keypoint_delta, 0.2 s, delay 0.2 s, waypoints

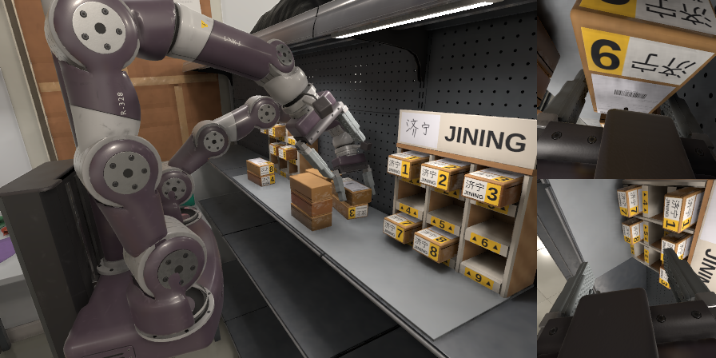R 139 153 602, 59 79 15, 70 -60 39, 91. L 252 356 884, 14 89 -43, 95 0 31, 91. Base. Camera 423, -2 31 95, 100 6 0

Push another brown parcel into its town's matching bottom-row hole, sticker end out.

R499500499501500501501499500 L499502497502501504503502502 B500500500
